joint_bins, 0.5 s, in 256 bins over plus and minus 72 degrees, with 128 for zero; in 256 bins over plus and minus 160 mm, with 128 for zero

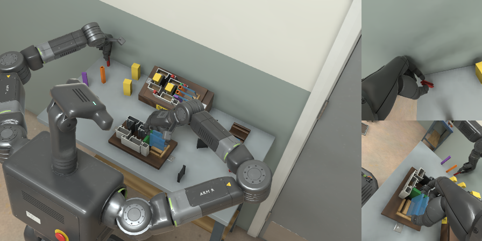R joints 114 46 -99 115 116 -53 -27, 410 -67 87, 0 0 -100, 1 100 0, 41, tips 15 8 124, 15 82 125, 6 45 63, -10 42 56, -22 42 51. L joints 96 46 -82 76 57 -73 54, 673 340 58, 0 0 -100, -93 -37 0, 5, tips 15 -32 125, 16 -61 126, 6 -43 74, -10 -40 66, -21 -39 59. Torso joints 185. Base. Camera -345 -509 1277, 57 27 -78, 50 -86 7

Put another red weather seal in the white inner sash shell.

130 128 131 127 131 124 129 121 128 127 128 128 132 128 128 127 136 128 126 134 127 127 132 128 128 128 128 128 128 128 0 129 117 125 129 138 125 129 128 125 128 128 126 127 128 126 128 128 128 128
